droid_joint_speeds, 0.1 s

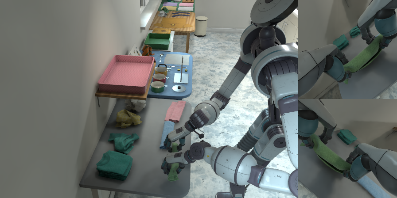R joints 33 6 -64 109 -14 -88 53, 484 204 813, 7 0 -100, 98 19 7, 14, tips 22 41 153, 30 75 154, 6 76 154. L joints -5 65 -14 124 23 -45 42, 480 365 811, 8 1 -100, -98 16 -7, 13, tips 22 -41 153, 29 -74 154, 6 -75 154. Torso joints 535. Base. Camera 456 1285 1892, 13 -82 -56, -99 -15 -1

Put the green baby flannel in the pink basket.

[0.04, -0.01, 0.02, 0.01, 0.03, -0.03, -0.02, 1.00, 0.000, 0.000, 0.000, 0.000, 0.000, 0.000, 0.000, 0.000, 0.000, 0.00, 0.00, 0.04, 0.05, -0.02, -0.04, 0.02, 1.00, 0.000, 0.000, 0.000, 0.000, 0.000, 0.000, 0.000, 0.000, 0.000, 0.000, 0.000, 0.000, 0.00]
